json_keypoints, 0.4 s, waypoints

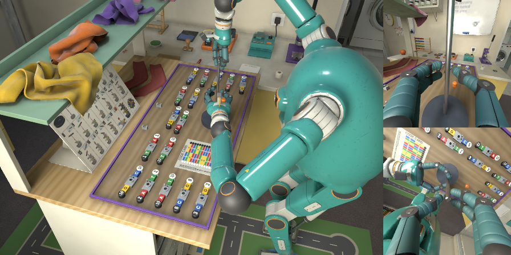R 410 -24 291, 0 1 -100, 54 -84 0, 14, tips 0 -17 146, 12 15 147, -12 15 147. L 415 -18 163, 30 -96 0, -96 -30 -1, 18, tips 0 18 145, 12 -17 147, -12 -17 146. Base. Camera 185 1049 930, 23 -72 -66, -95 -30 0
{"right": {"points": [410.0, -24.7, 411.0, 401.1, -9.5, 291.1, 419.6, -38.6, 291.0], "thumb": [0.0, -16.6, 145.8], "index": [11.5, 14.9, 146.7], "middle": [-11.5, 15.1, 146.8]}, "left": {"points": [379.3, 96.8, 163.6, 396.5, -23.5, 163.3, 433.1, -12.1, 163.7], "thumb": [0.0, 18.4, 145.3], "index": [11.5, -17.1, 146.5], "middle": [-11.5, -17.0, 146.3]}, "base": [0.0, 0.0, 0.000]}

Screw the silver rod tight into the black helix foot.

{"right": {"points": [414.9, -27.6, 411.2, 397.7, -25.8, 291.2, 431.9, -27.8, 291.2], "thumb": [0.0, -16.9, 145.9], "index": [11.5, 15.5, 146.7], "middle": [-11.5, 15.1, 147.0]}, "left": {"points": [379.3, 96.8, 163.1, 396.0, -23.6, 162.6, 433.0, -12.3, 163.0], "thumb": [0.0, 18.7, 145.3], "index": [11.5, -17.2, 146.5], "middle": [-11.5, -17.1, 146.3]}, "base": [-0.1, -0.2, 0.000]}
